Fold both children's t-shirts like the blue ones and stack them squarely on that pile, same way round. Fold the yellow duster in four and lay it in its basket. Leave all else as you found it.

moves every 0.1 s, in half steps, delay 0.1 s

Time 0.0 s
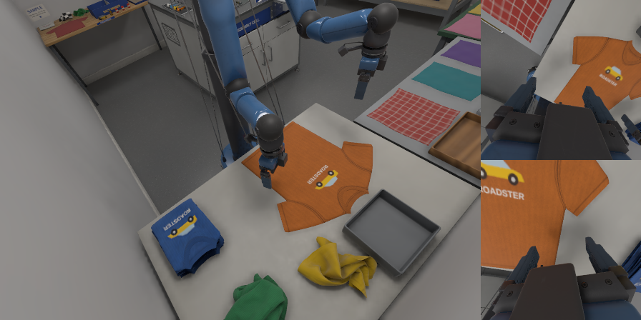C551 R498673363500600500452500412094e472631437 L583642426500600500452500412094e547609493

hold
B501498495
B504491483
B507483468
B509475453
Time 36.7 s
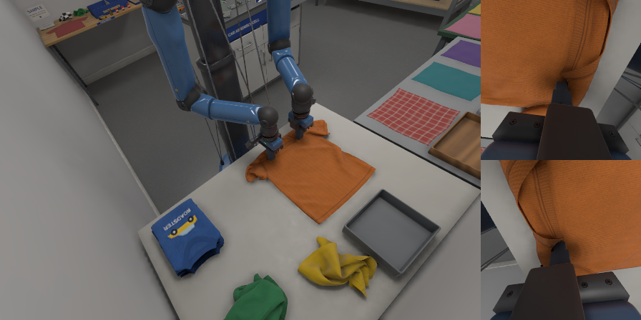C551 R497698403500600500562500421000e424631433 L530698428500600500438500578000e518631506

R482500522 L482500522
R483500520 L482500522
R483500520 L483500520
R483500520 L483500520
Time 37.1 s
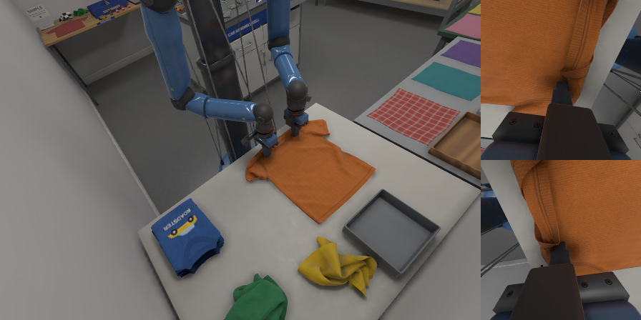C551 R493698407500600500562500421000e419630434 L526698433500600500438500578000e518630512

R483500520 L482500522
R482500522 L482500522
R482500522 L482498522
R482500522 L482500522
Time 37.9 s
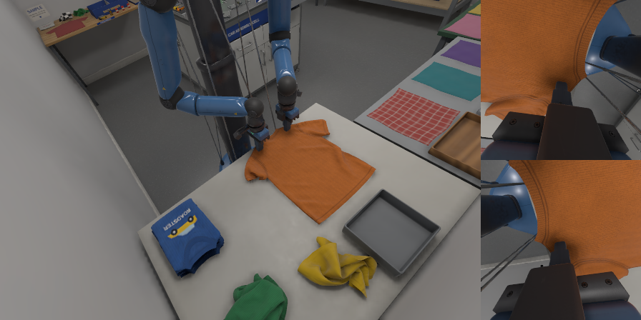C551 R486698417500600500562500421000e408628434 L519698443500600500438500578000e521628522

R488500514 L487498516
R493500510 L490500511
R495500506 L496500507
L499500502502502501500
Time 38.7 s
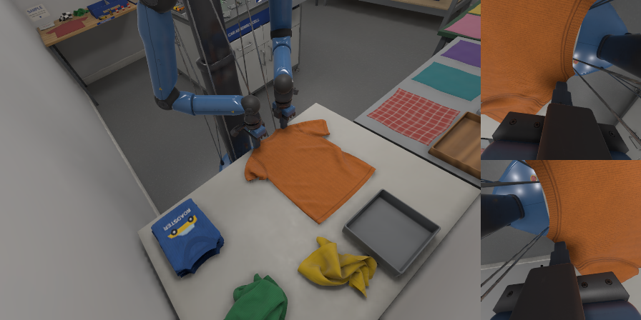C551 R483698421500600500562500421000e405627433 L516698446499600500438499579000e523627525

R503486499500512500510 L513480493500488500510
R505480496500516500507 L518468487500480500507
R506474492500520500509 L524460483500476500509
R506474492500524500500 L531458480501472498500
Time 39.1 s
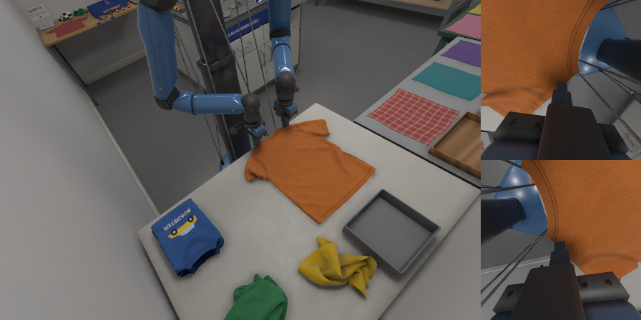C551 R484695420500600500555500417000e405627433 L518694445499600500431499573000e521627524

R509476491500526500511 L535462476501470498500
R509480491500528500500 L538470470500470500507
R511486492503528499508 L541478469500470500510
R514492491504526497500 L544484467501470498500
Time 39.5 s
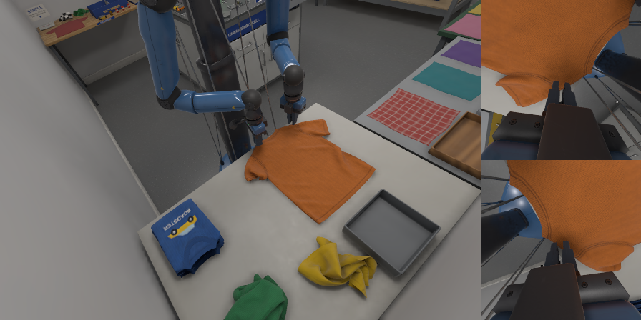C551 R485690418500600500538500407011e407627434 L526686439499600500417500556011e517629518

R516494490505524496503 L547486461501470498503
R520494492505524496500 L552488457500470500500
R523494494505524496503 L556490453498470499500
R525496495505524496500 L557492451500470500500
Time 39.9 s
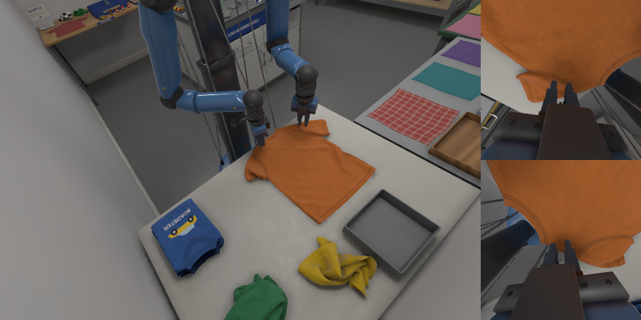C551 R489688416503600503519502402017e410628435 L536682430500600500406500535017e517631507

R527496496505526496503 L559492447500470500505
R530496498505526496500 L560492446501470498500
R532496499505524494503 L560492446501470498503
R532496499505524494500 L560494446498470499500
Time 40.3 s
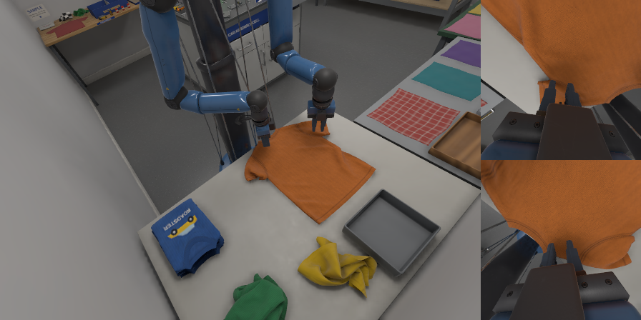C551 R495688415508600506499506400023e414629434 L549681418500600500401500512022e521632492

R534498500506524497503 L558496445498470499503
R537498503506524497500 L555496443500470500500
R537498503505526496500 L552496444500470500500
R538500504506526497500 L549498444501472498500
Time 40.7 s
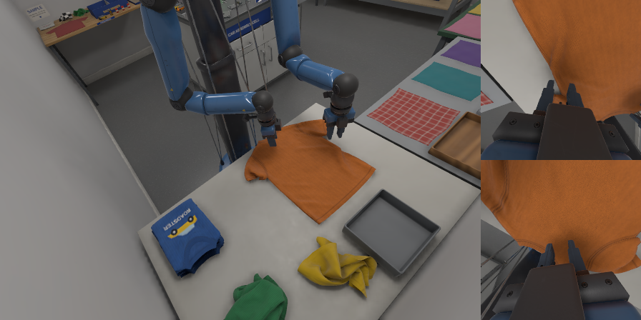C551 R503687415513599508481510402029e419630433 L562680406499600500401500488028e528630477

R542500506509526496500 L547502444499474497500
R549500510509526496500 L548504442498474499500
R555502515510528498500 L550508438500476500500
R562504519512528499500 L551512436500476500500
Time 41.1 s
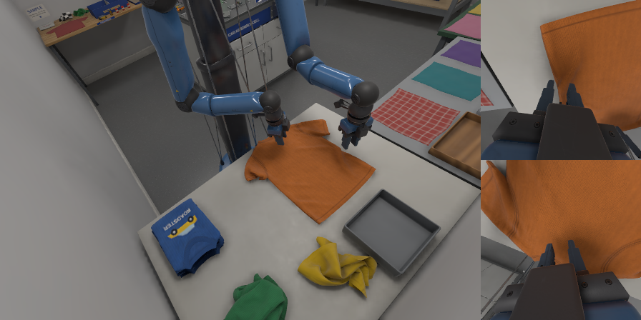C551 R512687416517598511462517409029e425631431 L573680393500600500406500467028e536625463

R567504523513528498500 L549514440498476499500
R569504527511528497500 L544516446498476499500
R569504532511528497500 L537518451498476499500
R567506532511528497500 L528518463498476499500
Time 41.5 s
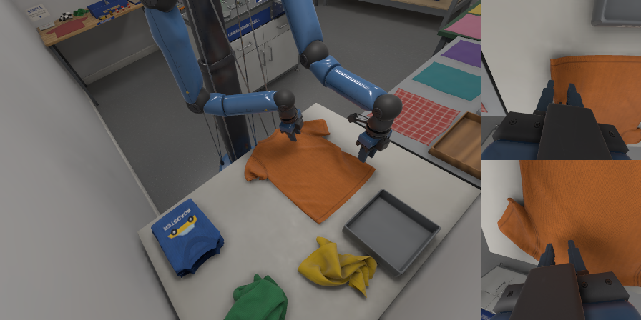C551 R527688421521597515443525422029e436632428 L583684379500600500413500450028e545615448

R566506534509526500500 L520518474500480500500
R567506540503520506500 L514520482500488500500
R568508542499514511500 L510522489
R562512541495510513500 L505522496
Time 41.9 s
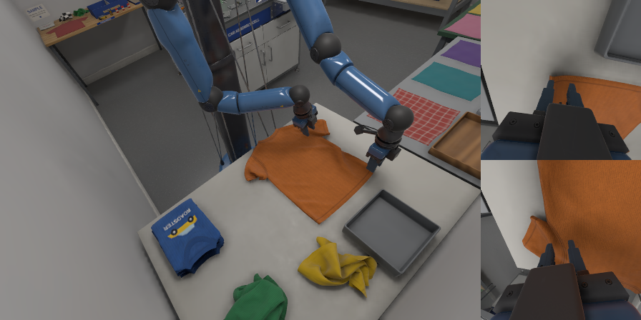C551 R543690429523596516429528436029e450631427 L588688372500600500422500438028e551606439

R552512538493508517500 L501522498
R540512532489504517500 L499518502
R526510523486500518500 L495514504
R515508515487500516500 L495510504
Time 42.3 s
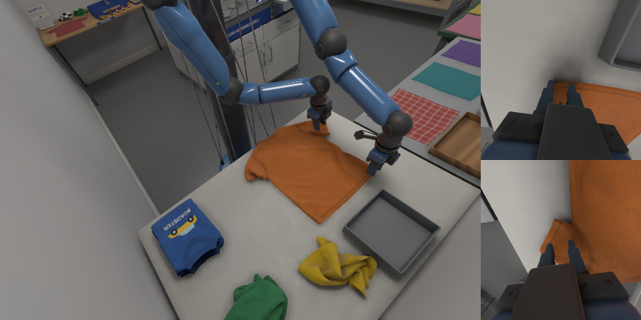C551 R555693437512599509422515439029e468626429 L589693372500600500422500438028e553602435

R510504507490500511500 L495508504
L496504503
R500500500499500502500
hold
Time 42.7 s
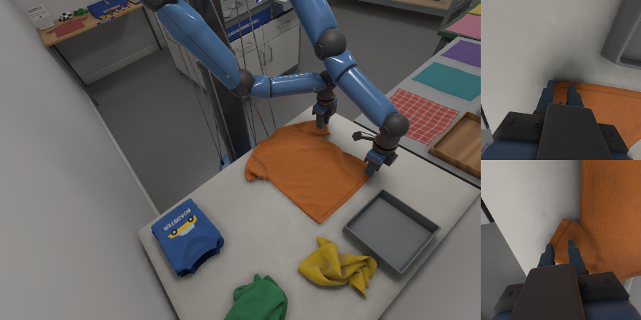C551 R558694439503600502421504438029e477622431 L588695372500600500422500438028e553602436

hold
hold
hold
R499504502 L498504504
R499512502 L495510506
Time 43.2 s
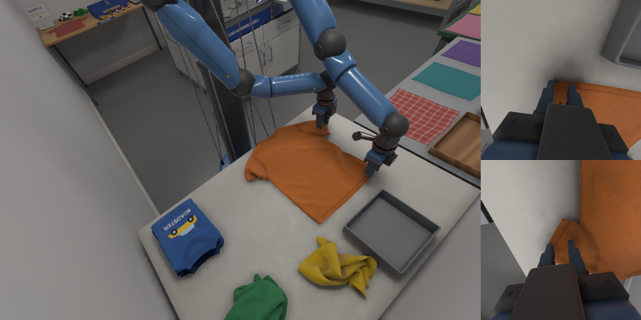C551 R557694439503600502421503438029e477622431 L588695372500600500422500438028e553602436

R498518504 L494512508
R498518504 L494512508
L495510506
L496506503
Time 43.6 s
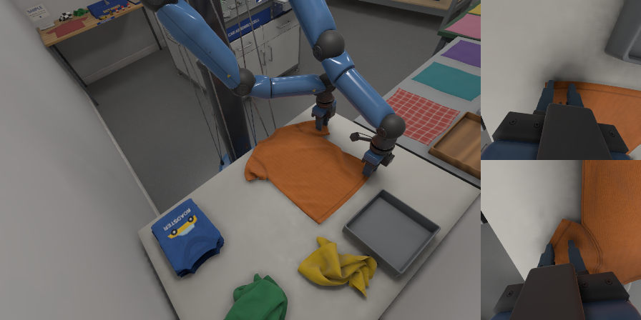C551 R557698439503600502421503438029e478621432 L587698374500600500422500438028e552604437

L499504502
R498502499 L500504500
L500504500
R500502500
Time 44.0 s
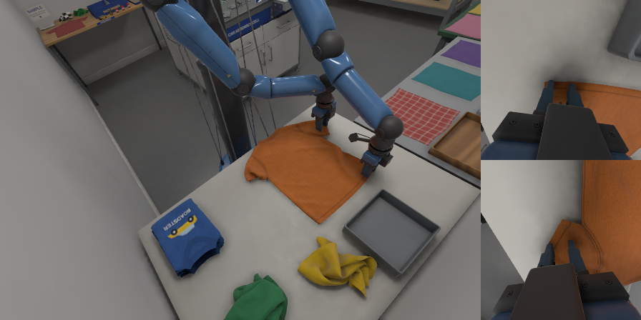C551 R557698439503600502421503438029e478621432 L586699374500600500422500438028e552604437

R500504500500500500495 L500504500500500500495
R498504499 L498504499
R495504497500500500490 L495504497500500500490
R494504495 L495504497
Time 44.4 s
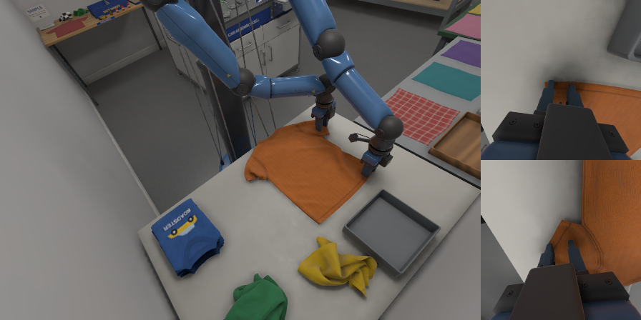C551 R557699439503600502421504438029e478621432 L586699374500600500422500438023e552603436

R494504495500500500490 L495506497500500500495
R495504497500500500493 L495506497
R496506495500500500491 L494504499500500500495
R494506495 L494506499
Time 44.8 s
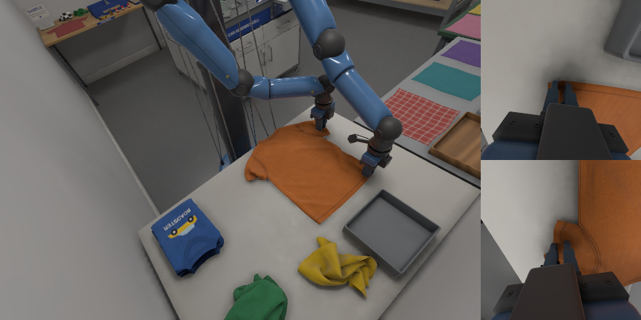C551 R556699439503600502421504438013e477622431 L585699373500600500422500438014e552602435

R494506495500500500497 L494506499502500501497
R494506495 L492506498
R495506497502500501495
hold
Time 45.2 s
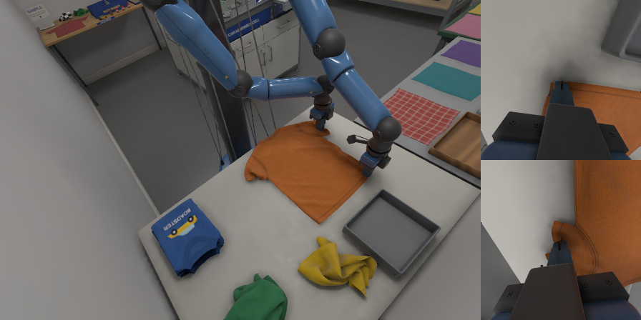C551 R555699438504600502421504438004e475622431 L584699373500600500422500438002e552601434

R496504498 L497506501
R496506498499500502500
hold
L497504501
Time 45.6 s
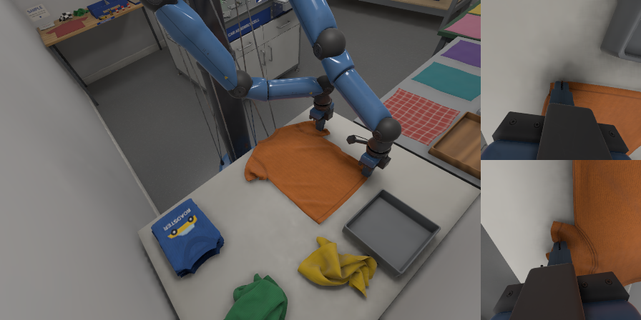C551 R555699438503600502421504438002e475623431 L584699373500600500422500438002e552601434

hold
L497506501
hold
hold
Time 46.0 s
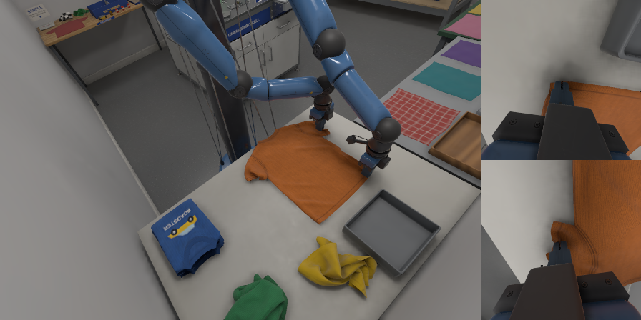C551 R555699438503600502421504438002e475623431 L584699373500600500422500438002e552601434

hold
hold
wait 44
R495498497504500497500 L497502501
R494488495505500494500 L496498498
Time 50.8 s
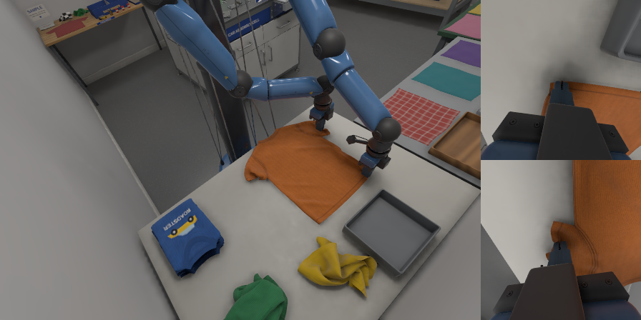C551 R555699438503600503421504438002e475623431 L584699373500600500422500438002e552601434

R494478495507500490500 L495492497
R492470494511500488500 L495488497498500499500
R489470492512500486500 L495486497
R487470491513500484500 L496486495
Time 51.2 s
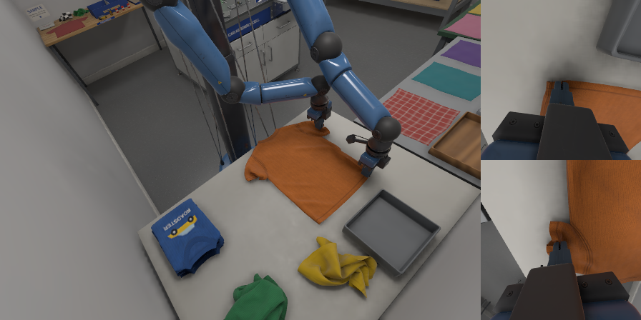C551 R553694436512599509422515439002e468626429 L583697372500600500422500438002e550604436

R485472490513500484500 L496488495
R482474486513500484500 L496490495497500501500
R481476484513500484500 L497490494
R479478484515500485500 L495490493
